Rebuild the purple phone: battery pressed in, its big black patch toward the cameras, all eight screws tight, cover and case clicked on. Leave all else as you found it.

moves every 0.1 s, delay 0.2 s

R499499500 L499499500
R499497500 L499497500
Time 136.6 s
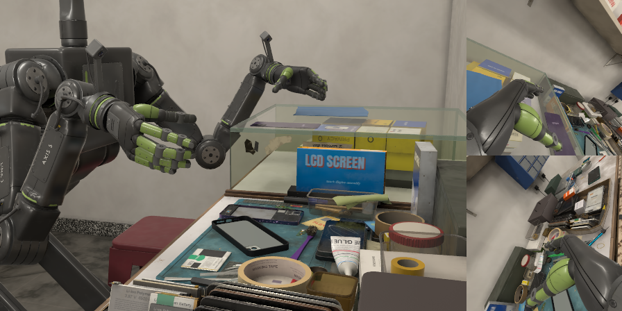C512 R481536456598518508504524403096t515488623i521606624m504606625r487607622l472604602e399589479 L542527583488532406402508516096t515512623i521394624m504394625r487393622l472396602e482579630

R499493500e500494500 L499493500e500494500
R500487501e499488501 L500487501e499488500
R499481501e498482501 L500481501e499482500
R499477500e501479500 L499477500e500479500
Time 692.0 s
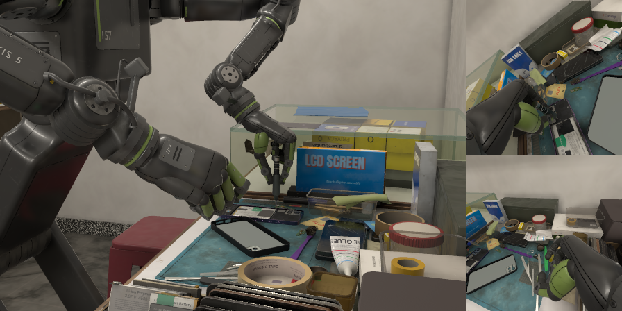C512 R492554424519577561595500470016t517525607i517569608m506544574r490540566l479539559e401478376 L522565502504600491402506521002t517466624i516444626m506455562r490456555l480462554e528477567

L499498501500477500500
L498498501500469500500
L498498501500460500500e499517469
L498498501500454500500e497517466
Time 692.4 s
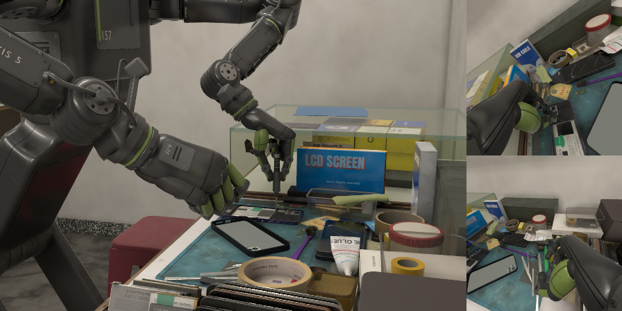C512 R492554424519577561595500470016t517525607i517569608m506544574r490540566l479539559e401478376 L522565503505600492400505502002t517466624i516444626m506455562r490456555l480462554e528481564

L498499500500451500500e496508462
L498500500500450500500e496505467
L499499499500451500500e496500473
L498500500500452500500e496497477
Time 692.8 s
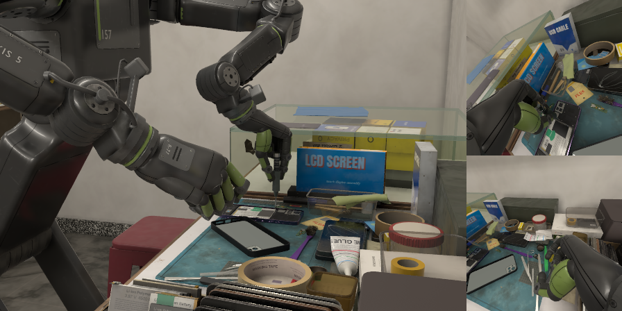C512 R492554424519577561595500470016t517525607i517569608m506544574r490540566l479539559e401477376 L521564503509600497420505441002t517466624i516444626m506455562r490456555l480462554e527487550

L499500500500458500500e497499485
L499500500500464500500e498497490
L499500501500473500500
L499499500500482500500
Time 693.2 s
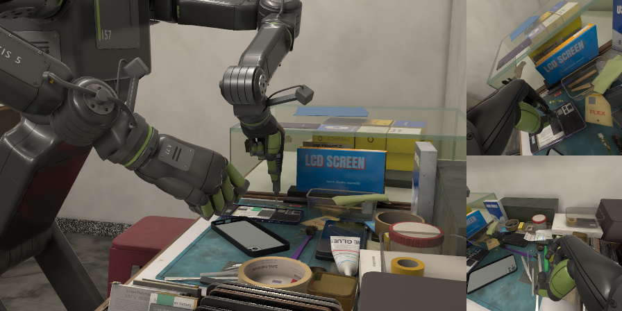C512 R492554424519577561595500470016t517525607i517569608m506544574r490540566l479539559e401478376 L521564502509600504476506403002t517466624i516444626m506455562r490456555l480462554e525487541

L499500501500491500500
L500500501500497500500
hold
hold
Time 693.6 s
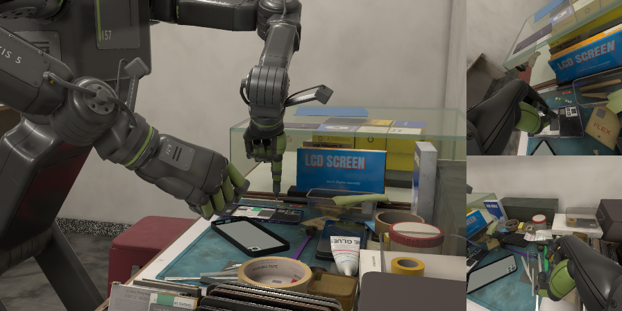C512 R492554424519577561595500470016t517525607i517569608m506544574r490540566l479539559e400478376 L520565502508600506506506400002t517466624i516444626m506455562r490456555l480462554e525487539

L499501502
L499502502
L499502501
L500502501
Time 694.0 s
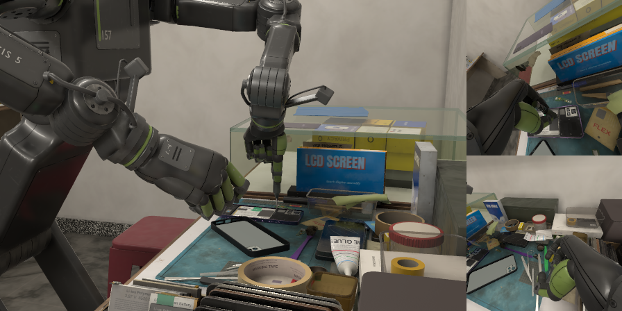C512 R492554424519577561595500470016t517525607i517569608m506544574r490540566l479539559e400478376 L520565502507600507506506400002t517466624i516444626m506455562r490456555l480462554e525488539

L500502501
L499501501
L499501501
hold
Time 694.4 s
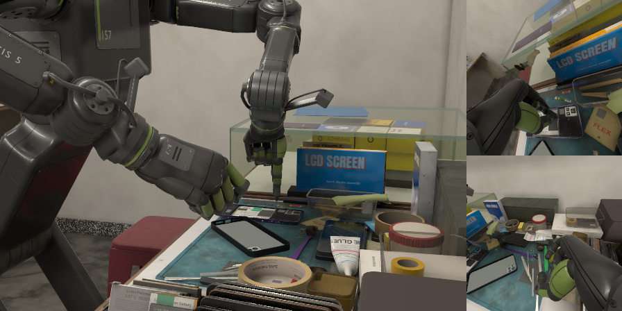C512 R492554424519577561595500470016t517525607i517569608m506544574r490540566l479539559e401478376 L521566502507600507506506400002t517466624i516444626m506455562r490456555l480462554e525488539

hold
hold
hold
L499502501499505500500
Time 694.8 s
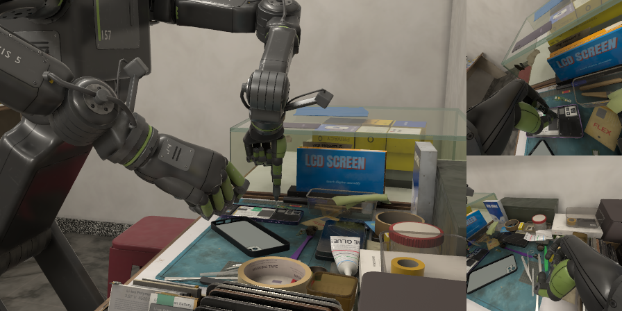C512 R492554424519577561595500470016t517525607i517569608m506544574r490540566l479539559e401478376 L520566502507600507506506400002t517466624i516444626m506455562r490456555l480462554e525489539

L499502502499512500500
L499502502500516500500
L500502502500518500500
L500502502500520500500
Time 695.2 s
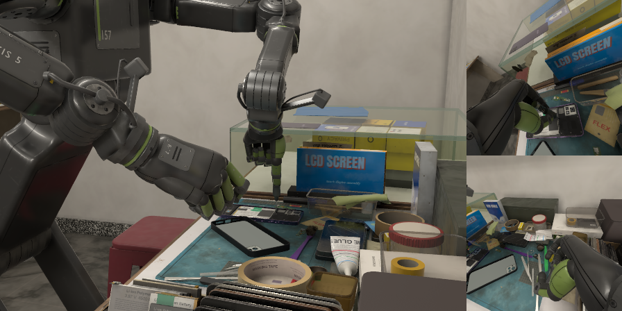C512 R492554424519577561595500470016t517525607i517569608m506544574r490540566l479539559e401478376 L520567502508600505498505400002t517466624i516444626m506455562r490456555l480462554e525488539

L499502502500520500500
L499501502500520500500
L499501502500520500500
L500502503500520500500
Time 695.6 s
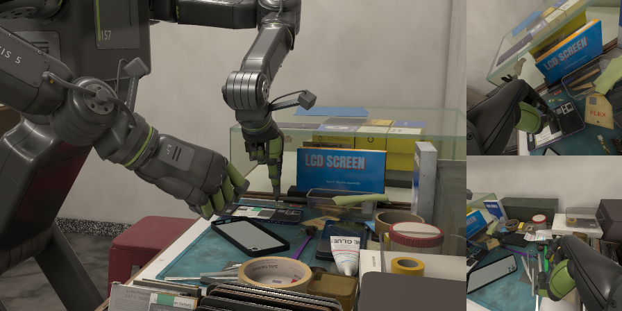C512 R492554424519577561595500470016t517525607i517569608m506544574r490540566l479539559e401478376 L521567502510600503468506406002t517466624i516444626m506455562r490456555l480462554e525484539

L500501502500519501500
L499501502500517501500
L499501502500515500500
L499501502500509500500
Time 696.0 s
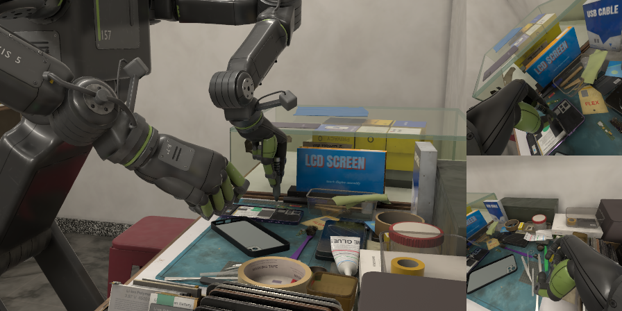C512 R492554424519577561595500470016t517525607i517569608m506544574r490540566l479539559e401478376 L521567502510600500445505417002t517466624i516444626m506455562r490456555l480462554e526482540

hold
hold
hold
hold
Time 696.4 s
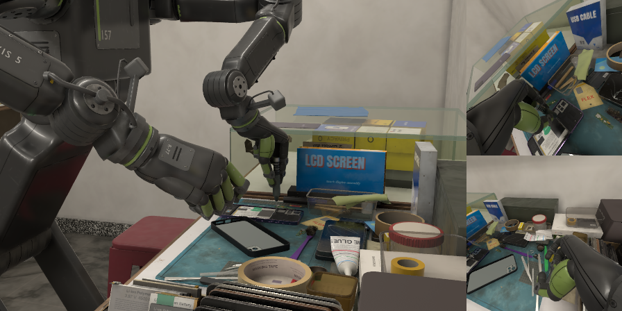C512 R492554424519577561595500470016t517525607i517569608m506544574r490540566l479539559e401478376 L521567503510600499434505425002t517466624i516444626m506455562r490456555l480462554e526480541

hold
hold
hold
hold
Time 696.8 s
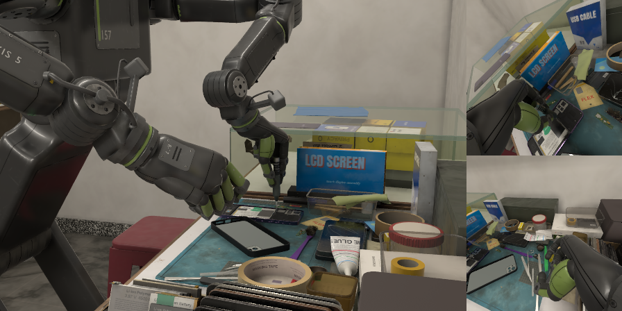C512 R492554424519577561595500470016t517525607i517569608m506544574r490540566l479539559e401478376 L521567503510600499434505425002t517466624i516444626m506455562r490456555l480462554e526480541

hold
L499499501
L499497501
L500495501
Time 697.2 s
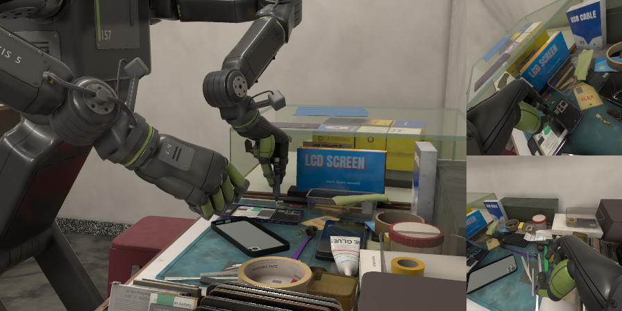C512 R492554424519577561595500470016t517525607i517569608m506544574r490540566l479539559e401478376 L521567503510600499434505425002t517466624i516444626m506455562r490456555l480462554e526480541

L500493501
L499494502500498500500
L499496502500496500500
L500497501500495500500
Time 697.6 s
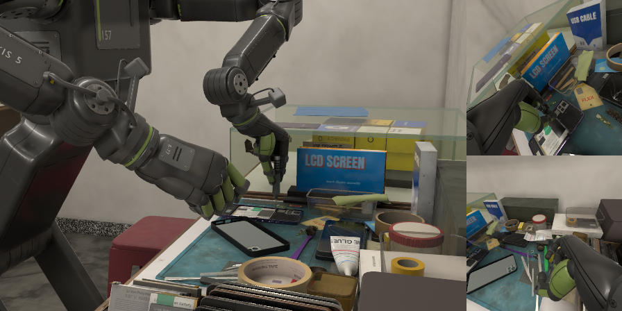C512 R492554424519577561595500470016t517525607i517569608m506544574r490540566l479539559e401478376 L521565503509600499434505425002t517466624i516444626m506455562r490456555l480462554e526479541

L500498500500494500500
L500499501500494500500
L499501501500495500500
L499501501500495499500
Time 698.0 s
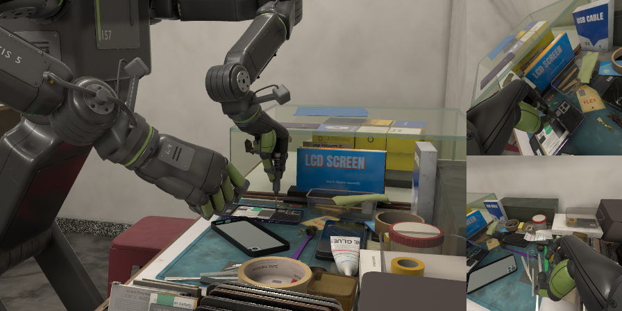C512 R492554424519577561595500470016t517525607i517569608m506544574r490540566l479539559e401478376 L521564503509600500440505420002t517466624i516444626m506455562r490456555l480462554e526479541

L499501500500495500500
hold
hold
hold
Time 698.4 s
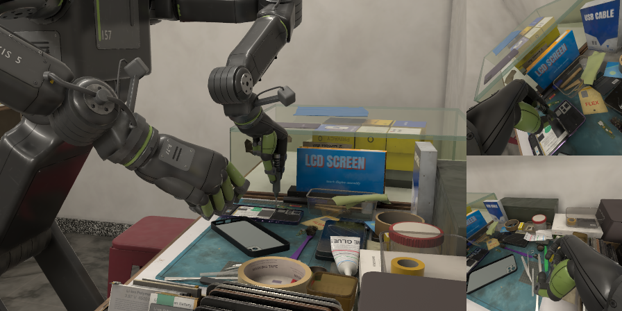C512 R492554424519577561595500470016t517525607i517569608m506544574r490540566l479539559e401478376 L521565502509600501446506416002t517466624i516444626m506455562r490456555l480462554e526481540

L499493502500502499500
L499486502500504499500
L500479501500510500500
L500475501500515500500
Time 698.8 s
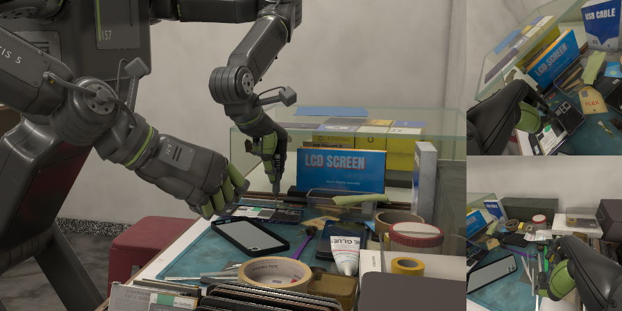C512 R492554424519577561595500470016t517525607i517569608m506544574r490540566l479539559e401478376 L521564503510600501446506416002t517466624i516444626m506455562r490456555l480462554e526480540

L500479502500516500500
L499486502500513500500
L499493501500507500500
hold
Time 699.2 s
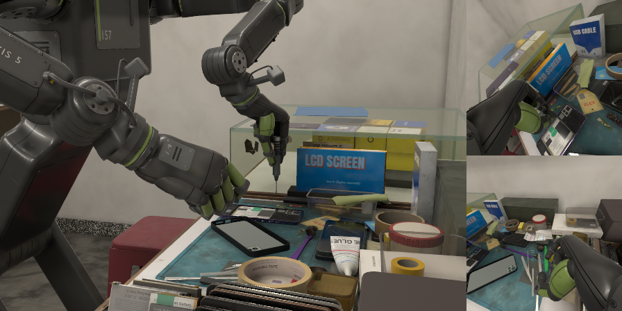C512 R492554424519577561595500470016t517525607i517569608m506544574r490540566l479539559e401478376 L521555503510600499431506428002t517466624i516444626m506455562r490456555l480462554e526472543

hold
hold
B492504500
B478512500
B465519500
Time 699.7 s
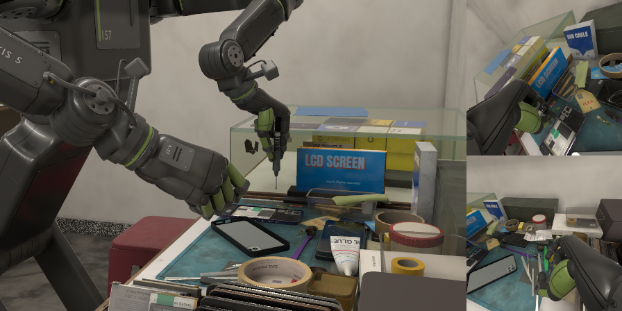C512 R492554424519577561595500470016t517525607i517569608m506544574r490540566l479539559e401478376 L521554502510600498427506432002t517466624i516444626m506455562r490456555l480462554e526471544

B458522500
B459521500
B469517500
B484509500
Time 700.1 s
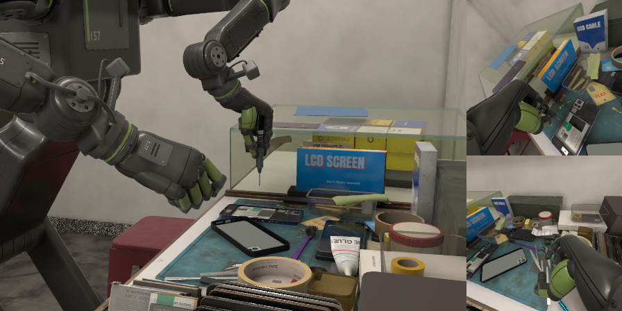C512 R482554435519577561595500470016t517525607i517569608m506544574r490540566l479539559e389478387 L510554513510600498427506432002t517466624i516444626m506455562r490456555l480462554e517470555

hold
hold
hold
hold
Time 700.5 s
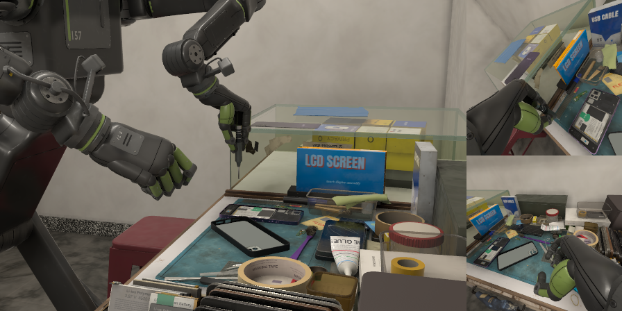C512 R475554442519577561595500470016t517525607i517569608m506544574r490540566l479539559e384477394 L504554520510600498427506432002t517466624i516444626m506455562r490456555l480462554e510471561

hold
hold
hold
hold
